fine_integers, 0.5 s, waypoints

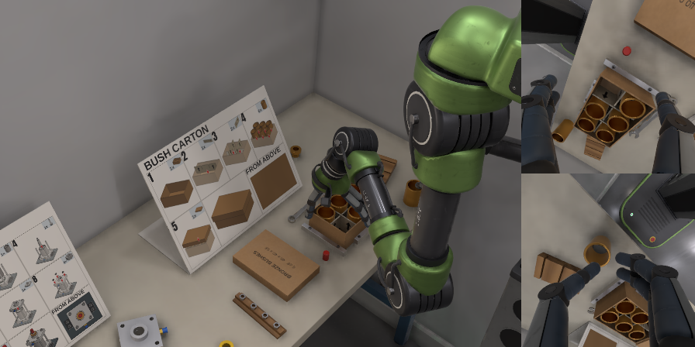R 294 -197 106, 4 -3 -100, -76 65 -5, 20, tips 0 -19 146, 12 18 147, -12 18 146. L 361 60 108, -21 -12 -97, 89 39 -24, 126, tips 0 75 146, 12 -74 147, -12 -73 146. Base. Camera -241 997 1249, 50 -54 -68, -73 -69 2
29377,-19663,10565,-13021,28305,-686,2007,0,-1914,14551,1152,1808,14653,-1151,1798,14643,36056,6035,10774,-16390,-25294,3267,12610,0,7493,14570,1152,-7391,14655,-1151,-7348,14639,0,0,0

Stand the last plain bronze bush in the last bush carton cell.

29259,-19661,6189,-13025,28308,-686,448,0,-1059,14553,1152,980,14659,-1152,974,14649,39575,15411,10456,-6863,-31256,1794,12610,0,7479,14532,1151,-7425,14653,-1151,-7374,14629,-2,1,-1
